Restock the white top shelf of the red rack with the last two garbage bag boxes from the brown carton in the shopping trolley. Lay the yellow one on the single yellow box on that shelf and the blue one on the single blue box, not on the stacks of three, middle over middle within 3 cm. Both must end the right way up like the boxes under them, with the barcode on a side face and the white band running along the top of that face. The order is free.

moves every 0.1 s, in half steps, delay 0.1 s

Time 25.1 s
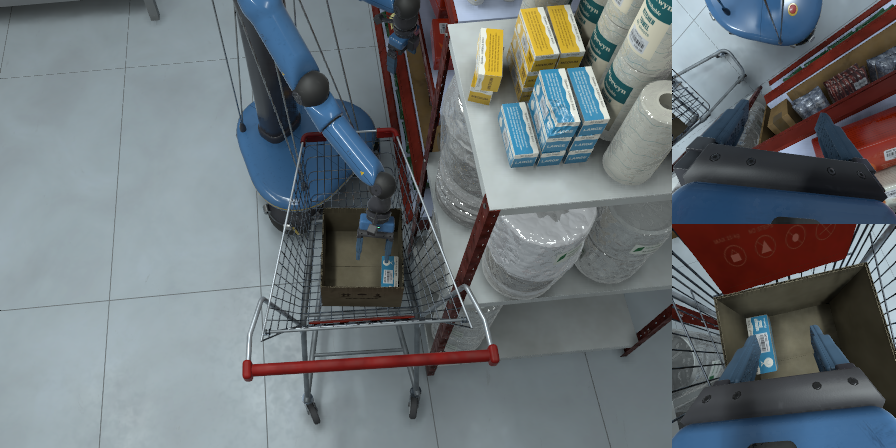C562 R512934454489583445401493509070e471847539 L538907613500600500564500577094e493870676

R500538500e500540500 L499538502e500540500
R500538500e500540500 L499538502e500540500
R500538500e500540500 L500538500e500540500
R499538502e497542501 L500536500e501540498
R500532500e495546507 L500530500e501540498
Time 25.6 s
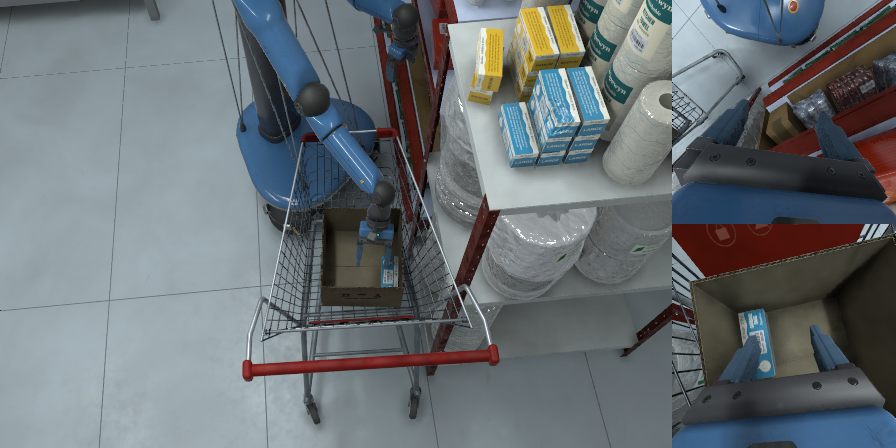C562 R512945454489583445401493509070e471858539 L538918613500600500564500577094e493881676

R500520500e492544508 L500520500e502534496
R500508500e496524505 L500510500e501518498
hold
hold
hold
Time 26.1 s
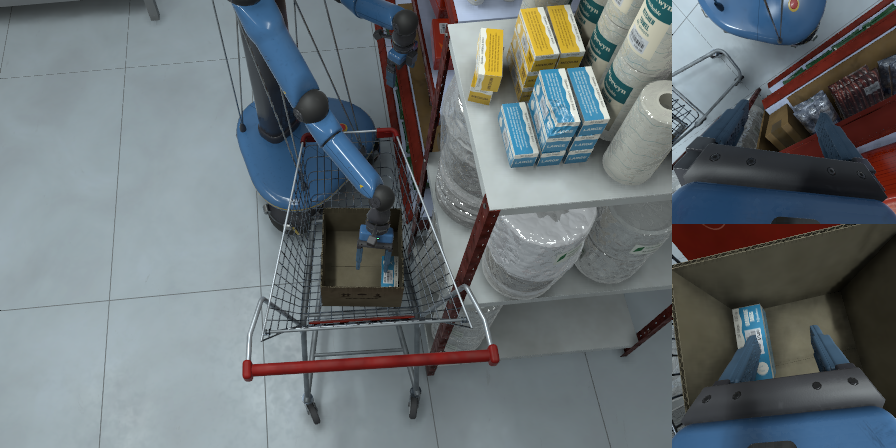C562 R512950454489583445401493509070e470866540 L538922613500600500564500577094e494888675

R498524499497496492500
R498546499493492486500
R498542499496494489500
R500524500
R498512499
